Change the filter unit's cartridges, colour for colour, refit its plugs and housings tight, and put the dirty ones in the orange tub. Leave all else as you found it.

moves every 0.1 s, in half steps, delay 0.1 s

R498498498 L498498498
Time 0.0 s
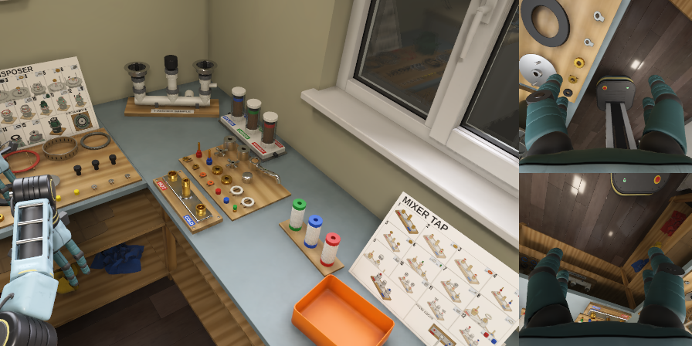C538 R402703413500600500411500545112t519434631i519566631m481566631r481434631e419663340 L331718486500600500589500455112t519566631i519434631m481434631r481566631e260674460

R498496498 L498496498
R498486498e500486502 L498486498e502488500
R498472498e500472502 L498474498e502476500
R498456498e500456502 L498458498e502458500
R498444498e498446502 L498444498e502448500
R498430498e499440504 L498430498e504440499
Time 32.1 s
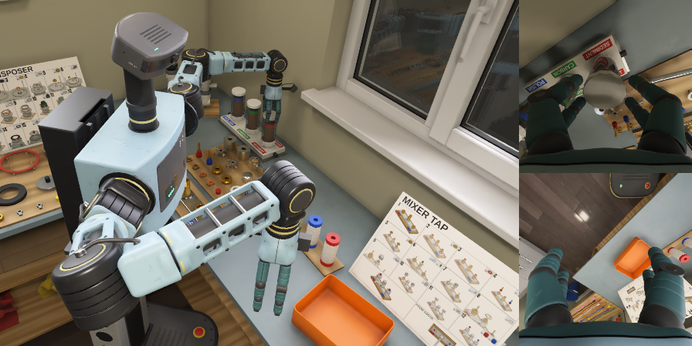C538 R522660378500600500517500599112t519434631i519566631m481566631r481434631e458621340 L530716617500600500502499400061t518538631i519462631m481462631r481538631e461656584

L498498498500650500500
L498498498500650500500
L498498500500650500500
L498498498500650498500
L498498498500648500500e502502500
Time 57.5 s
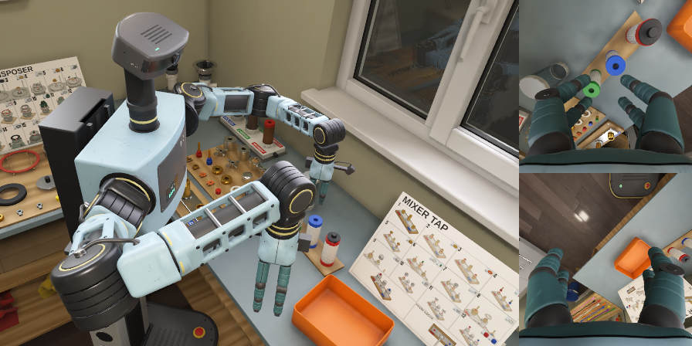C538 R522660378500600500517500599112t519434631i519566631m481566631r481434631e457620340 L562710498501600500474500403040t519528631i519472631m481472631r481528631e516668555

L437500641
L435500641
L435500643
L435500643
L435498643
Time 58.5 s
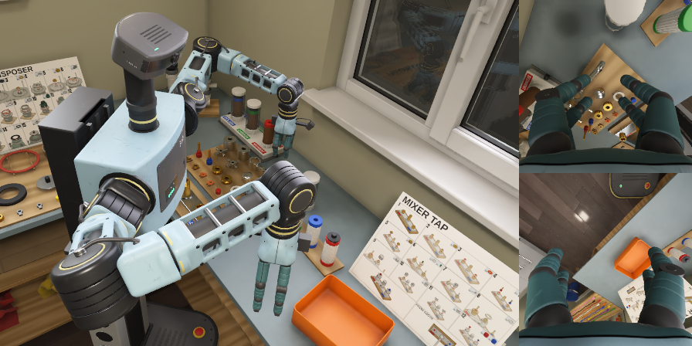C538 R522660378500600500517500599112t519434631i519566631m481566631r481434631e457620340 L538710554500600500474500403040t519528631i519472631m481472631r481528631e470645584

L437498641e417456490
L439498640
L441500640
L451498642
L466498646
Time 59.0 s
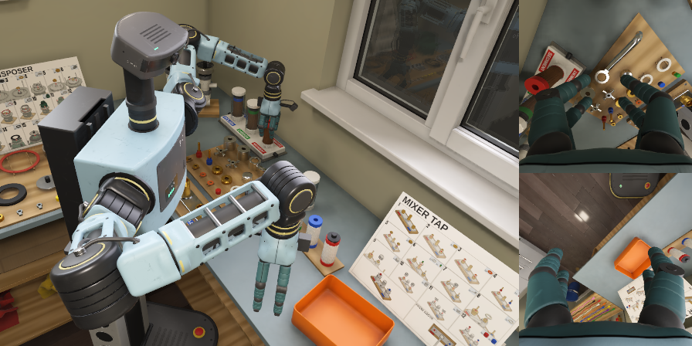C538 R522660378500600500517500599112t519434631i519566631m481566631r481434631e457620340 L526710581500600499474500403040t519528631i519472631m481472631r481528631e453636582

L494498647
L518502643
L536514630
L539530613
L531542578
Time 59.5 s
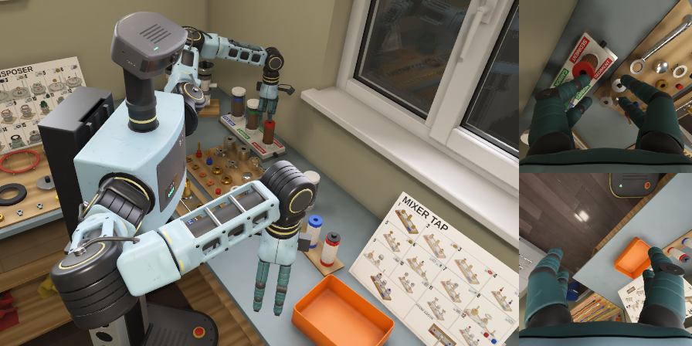C538 R522660378500600500517500599112t519434631i519566631m481566631r481434631e457620340 L527711609500600499474499403040t519528631i519472631m481472631r481528631e456638583

L520546545
L509534519
hold
hold
hold
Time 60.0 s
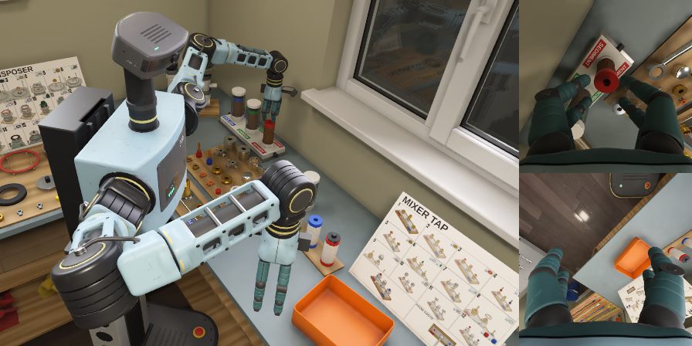C538 R522660378500600500517500599112t519434631i519566631m481566631r481434631e457620340 L530717617500600500474500403040t519528631i519472631m481472631r481528631e464643584

hold
L499510496
L499522494
L499532494
L499536494t500494500i500506500m500506500r500494500
L499534496t500488500i500512500m500512500r500488500
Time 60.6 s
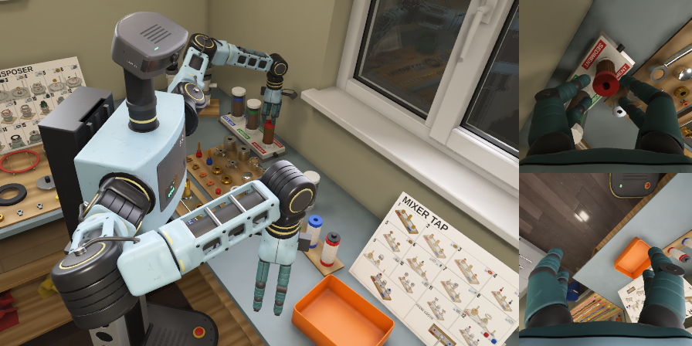C538 R522660378500600500517500599112t519434631i519566631m481566631r481434631e457620340 L531721617500600500474500403040t519528631i519472631m481472631r481528631e465644584

L497530496t500488500r500488500
L498520498t500490500i500511500m500512500r500489500
Lt500496498i500506498m500509497r500490497
Lt500489494i500519491m500524490r500478490
Lt500481490i500530483m500535481r500467481
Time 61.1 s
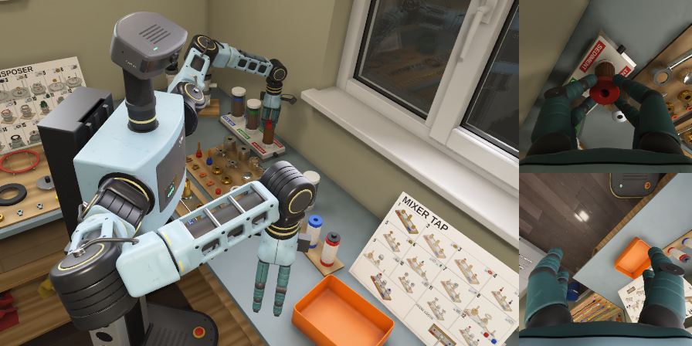C538 R522660378500600500517500599112t519434631i519566631m481566631r481434631e457620340 L531725617500600500474500403020t519517632i519481632m481478632r481521632e466645584

Lt500481490i500530483m500535480r500466481
Li500527485m500534481
Li500527485m500532483r500467482
L498494498t499486493
L498484498
L498472498
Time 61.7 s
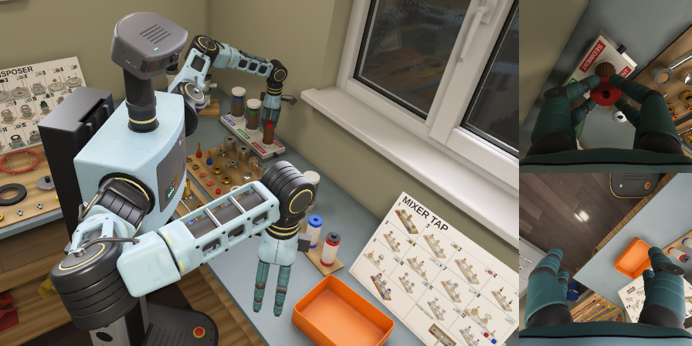C538 R522660378500600500517500599112t519434631i519566631m481566631r481434631e457620340 L531726617500600501474500403011t520512628i519485629m481480630r481520631e466645584

L498458498t498488495i500523488m500529486r500469485
L497436496t498486494i500526486m500532484r500466483
L497416494
L494386491m500532483
L489376482e471484499
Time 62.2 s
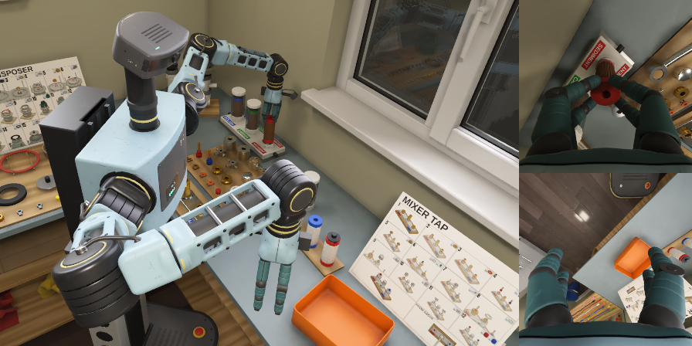C538 R522660378500600500517500599112t519434631i519566631m481566631r481434631e457620340 L531718617500600500474500403010t520512628i519486629m481480631r481521631e464643584

L476394455
L462420421
L455450390
L456472370
L470488357498502502500
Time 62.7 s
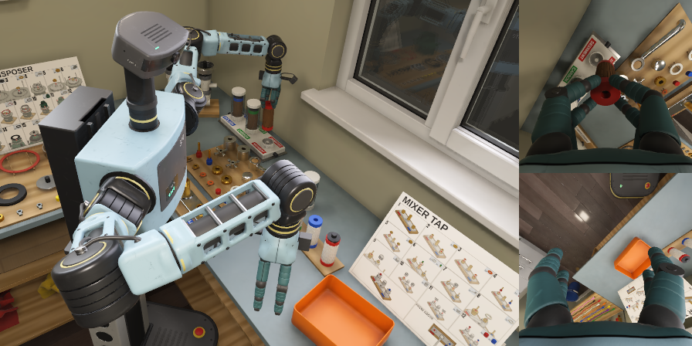C538 R522660378500600500517500599112t519434631i519566631m481566631r481434631e457620340 L527699607501600501474501403009t520512628i519486629m481480630r481521631e453637582

L489498354
L513502352
L530502353
L538502356
L540500355498502500500e567530515
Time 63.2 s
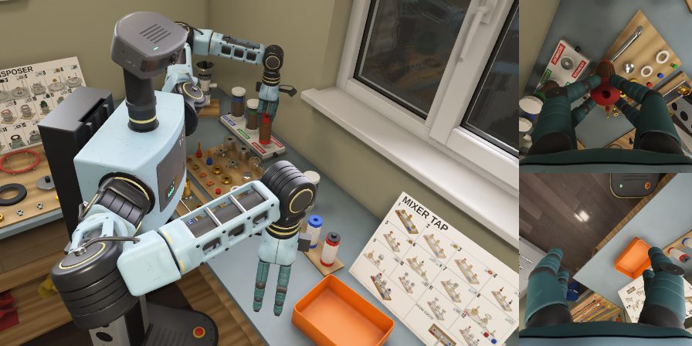C538 R522660378500600500517500599112t519434631i519566631m481566631r481434631e458620340 L525698582500600501474501404009t520512628i519486629m481480630r481521631e450634581

L540500355e580542515
L542500355
L543500357498502498500
L543500357
L543500357
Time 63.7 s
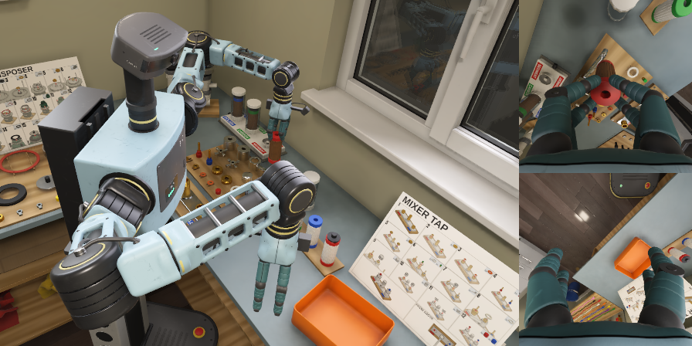C538 R522660378500600500517500599112t519434631i519566631m481566631r481434631e457620340 L533698554499600501473501404009t520512628i519486629m481480630r481521631e465642584

L543498357
L543498357498502500500
L543498359e637574436
L543498359
L543498357
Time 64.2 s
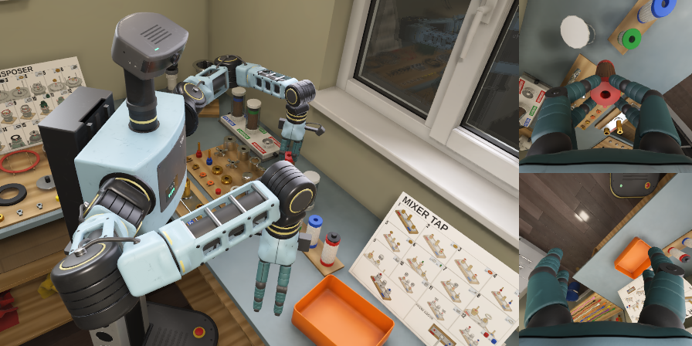C538 R522660378500600500517500599112t519434631i519566631m481566631r481434631e457620340 L543698524499600501472500404009t520512628i519486629m481480630r481521631e492657578

L543498357e615536401
L543498357500502498500e605504401
L543498359e594490397
L541498359e587474390
L543498359e576474386
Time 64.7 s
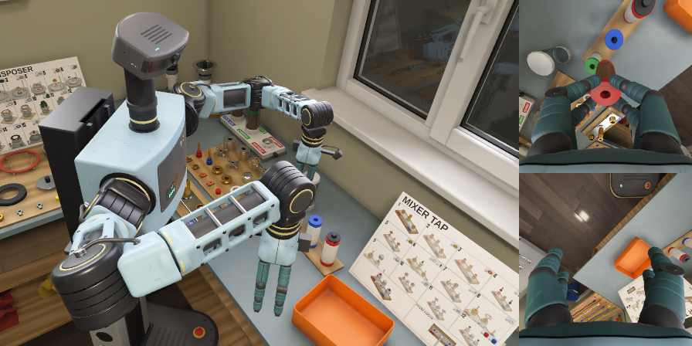C538 R522660378500600500517500599112t519434631i519566631m481566631r481434631e457620340 L552698496499600501471500404009t520512628i519486629m481480630r481521631e514663559

L543498361498502498500e565476381
L543498361e556482373
L543498361e546484364
L543498361497502496500
L543498361
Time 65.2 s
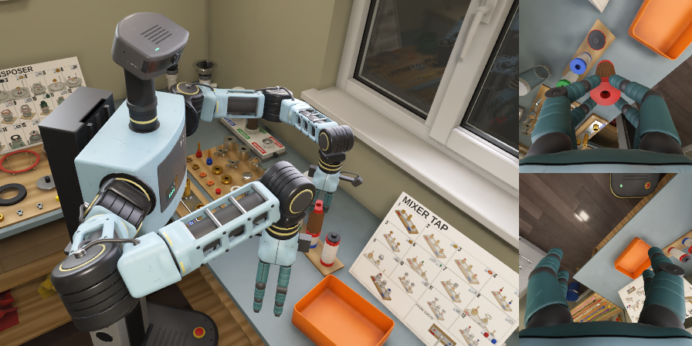C538 R522660378500600500517500599112t519434631i519566631m481566631r481434631e457620340 L561698468499600501470500405009t520512628i519486629m481480630r481521631e528659534

L544502363
L542510365
L537534384498502498500
L531556408
L521566442
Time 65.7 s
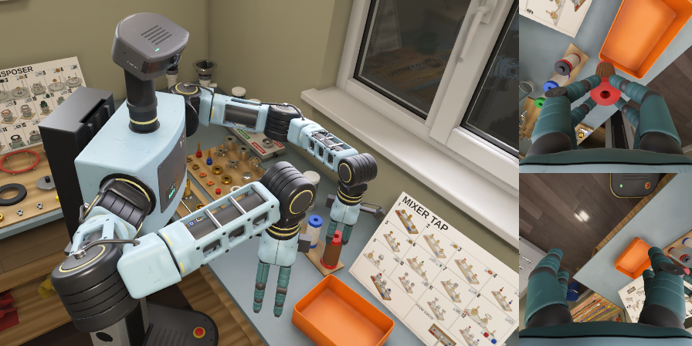C538 R522660378500600500517500599112t519434631i519566631m481566631r481434631e457620340 L570700441499600501469500405009t520512628i519486629m481480630r481521631e530656505

L511560470
L505540491
hold
hold
L498502502500500498500
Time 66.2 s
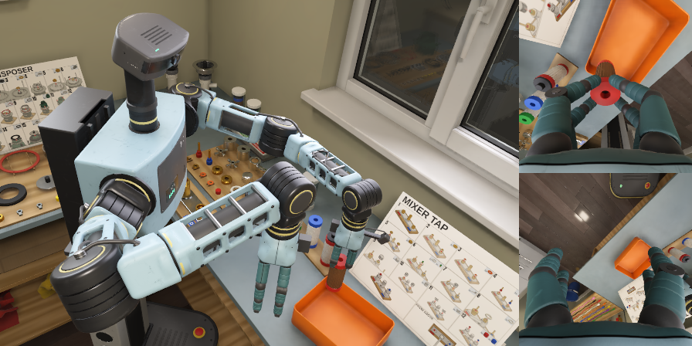C538 R522660378500600500517500599112t519434631i519566631m481566631r481434631e457620340 L572710433499600500469500405009t520512628i519486629m481480630r481521631e527659494

L498500502
hold
L499498504
hold
L499498506
L497498509
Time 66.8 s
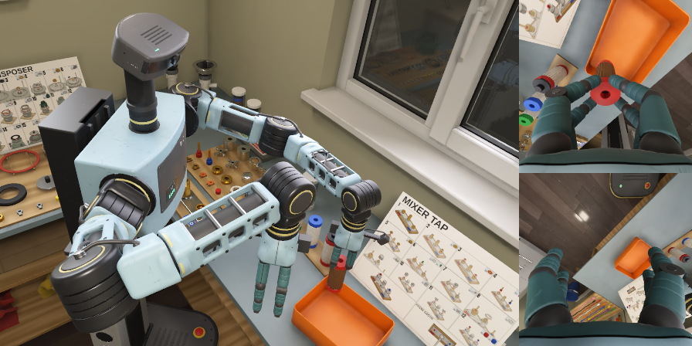C538 R522660378500600500517500599112t519434631i519566631m481566631r481434631e457620340 L573710433500600500469500405009t520512628i519486629m481480630r481521631e527659494

L497498509
hold
hold
hold
L496512503
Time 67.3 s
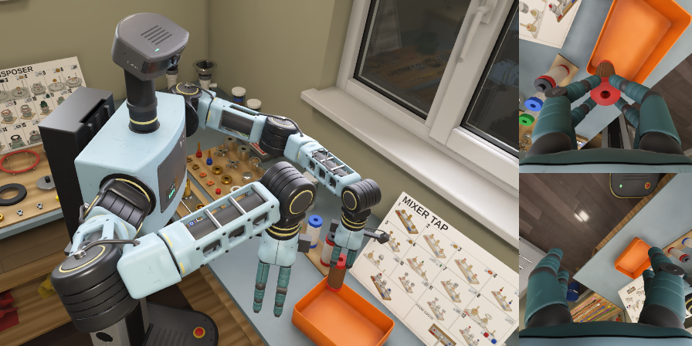C538 R522660378500600500517500599112t519434631i519566631m481566631r481434631e457620340 L573710433500600500469500405009t520512628i519486629m481480630r481521631e527659495

L496528503
L496558501
L496580501e492530489
L496588499
L496582501
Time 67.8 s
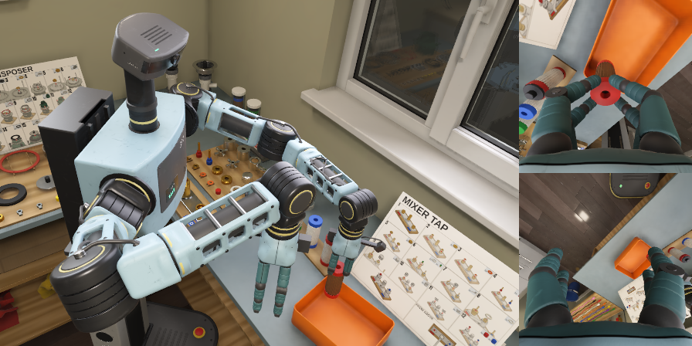C538 R522660378500600500517500599112t519434631i519566631m481566631r481434631e457620340 L573719433500600500469500405009t520512628i519486629m481480630r481521631e527663495

L496564501
L494546501
L496530503
L496522503
L498514502
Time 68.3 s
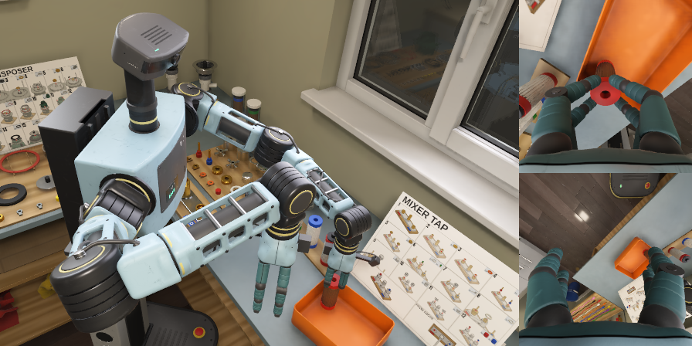C538 R522660378500600500517500599112t519434631i519566631m481566631r481434631e457620340 L572730433500600500469500405009t520512628i519486629m481480630r481521631e525668493

hold
hold
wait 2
Lt499489495i500522488m500529486r500469485
L497500505t499499499i500508496m500516494r500483493
L497498505t499512502i500492501m500498499r500501499
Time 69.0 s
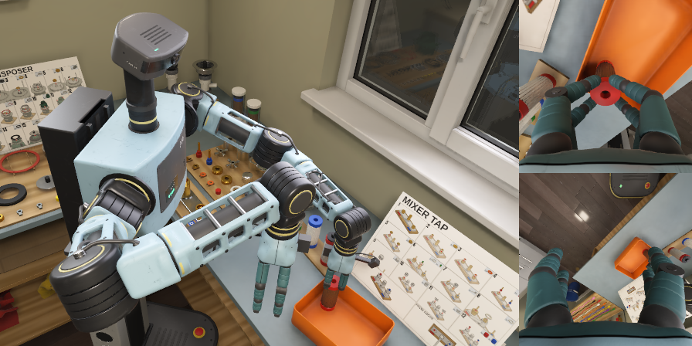C538 R522660378500600500517500599112t519434631i519566631m481566631r481434631e457620340 L572732433500600500469500405009t520512628i519486629m481480630r481521631e524668492

L497494505t499516503i500486502m500492501r500507500
L499480504t499516503i500484503m500491501r500507501
L499460504i500485502m500492501r500507501
L499430516t500503500i500494501m500497500r500503500
L500410535t500499500i500499500
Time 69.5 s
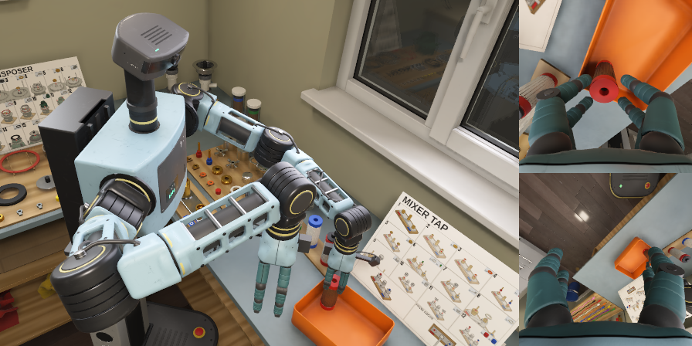C538 R522660378500600500517500599112t519434631i519566631m481566631r481434631e457620340 L572730433500600500469500405041t519529631i519472631m481472631r481528631e525667493

L504416570i500502500m500501500r500499500e526472579
L508438606r500499500e524480607
L511464634e517494625
L513484648e506500631
L513496648e496504622
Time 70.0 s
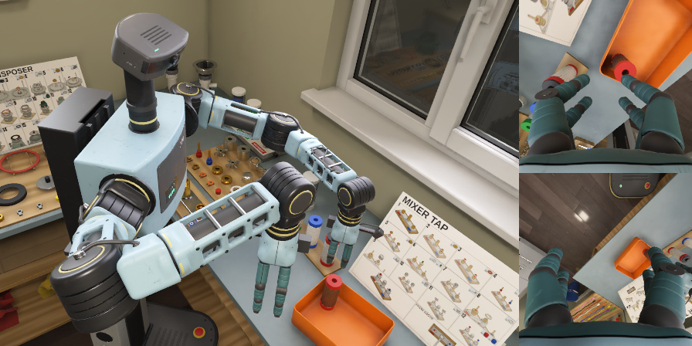C538 R522660378500600500517500599112t519434631i519566631m481566631r481434631e457620340 L574716446501600500469500405041t519528631i519471631m481472631r481528631e529663510

L511506636e488504610
L507518602
L503530566
L500526535
hold
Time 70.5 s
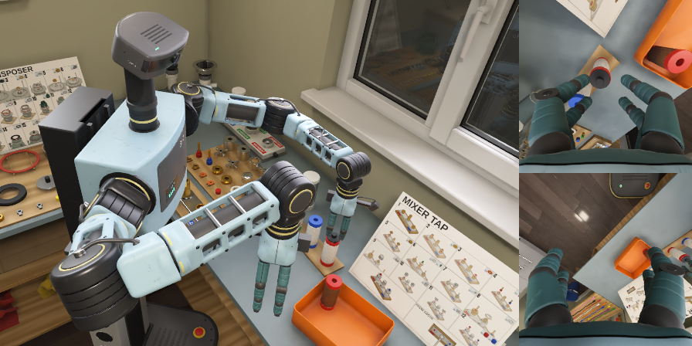C538 R522660378500600500517500599112t519434631i519566631m481566631r481434631e457620340 L576718470500600500469500405041t519528631i519471631m481472631r481528631e528665530

hold
L498502502
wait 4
L498498500
L498498498
hold
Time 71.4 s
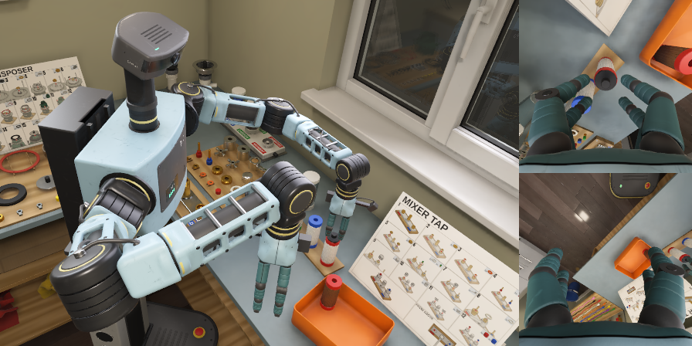C538 R522660378500600500517500599112t519434631i519566631m481566631r481434631e457620340 L576720471500600500469500405041t519528631i519471631m481472631r481528631e528665531

hold
hold
L498512500
L498524500
L498534500
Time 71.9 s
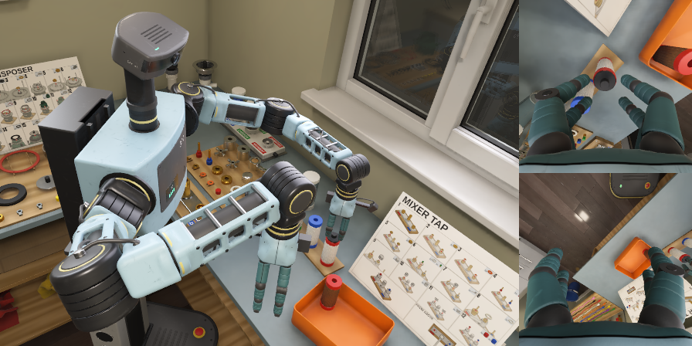C538 R522660378500600500517500599112t519434631i519566631m481566631r481434631e457620340 L576721471500600500469500405041t519528631i519471631m481472631r481528631e528665530

L498536500
L498538500
L496538501t500494500i500507500m500506500r500494500
L496534501t500488500i500513500m500512500r500488500
L498530502t500488500i500513500m500512500r500488500
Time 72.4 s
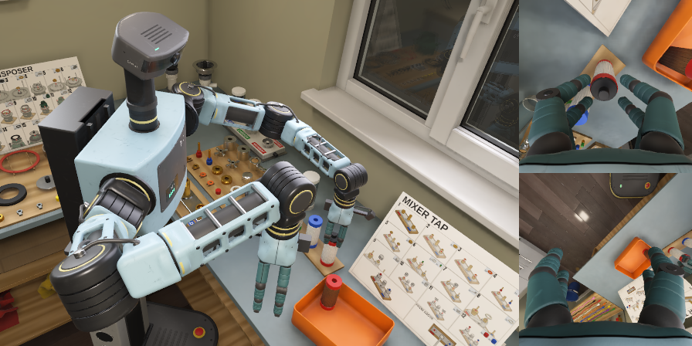C538 R522660378500600500517500599112t519434631i519566631m481566631r481434631e457620340 L576728471500600500469500405035t519525631i519474631m481474631r481526631e527669530

L498520502t500489500i500512500m500512500r500488500
L498514502t500497498i500508497m500509497r500491497
Lt500497497i500509495m500511495r500491495
Lt500496497i500511495m500512495r500490495
Lm500513495r500488496
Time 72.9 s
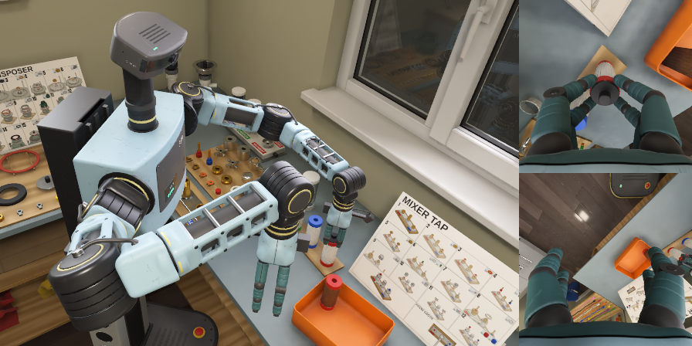C538 R522660378500600500517500599112t519434631i519566631m481566631r481434631e457620340 L576731471500600500469500405021t519518630i519481631m481480631r481520631e527670529

Lt500494498i500511496r500487496
L498504500i500512495m500514495r500486495
L498492500t499493498i500513495m500515495r500485495
L498474500t499492497i500515494m500516494r500483494
L498442500t499491497i500516494m500517493r500482493
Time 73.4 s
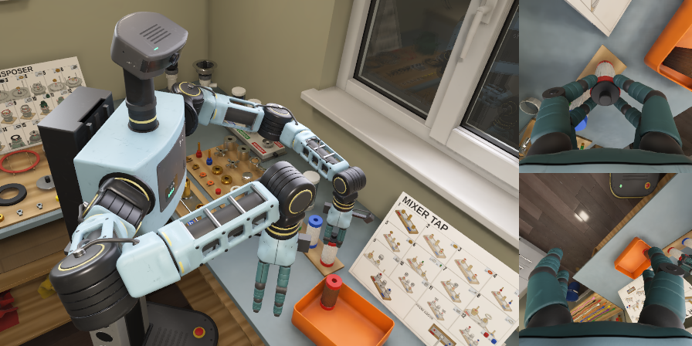C538 R522660378500600500517500599112t519434631i519566631m481566631r481434631e457620340 L576731471500600500469500405020t519518630i519482630m481481630r481520630e527670529

L498408502i500517494m500518493r500481493
L495378505t500489496i500518493m500520492r500480492e510448509
L493362509i500519492r500479491e510442509
L485362529t500488495i500520491m500522491r500478490e503440528
L476372553t499487495i500521491m500522490r500477490
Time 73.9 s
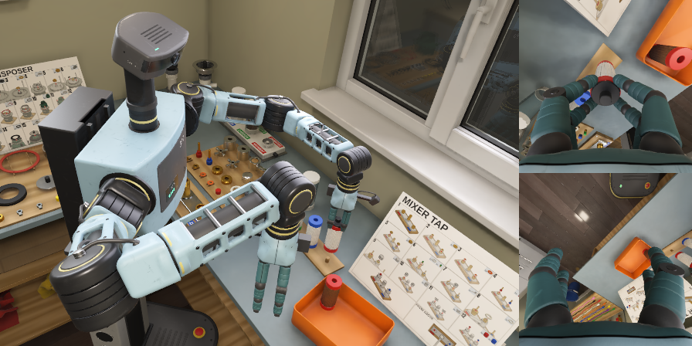C538 R522660378500600500517500599112t519434631i519566631m481566631r481434631e457620340 L576711471500600500469500405019t519517630i519483630m481481630r481519630e528663531

L461400584t499486495i500522490m500523490r500476490
L450430610t499486494i500523489m500525489r500475489
L439462628t499485494i500524488m500526488r500474488
L434482637i500526487m500527487r500473487
L434494639t499484493m500528486r500472486
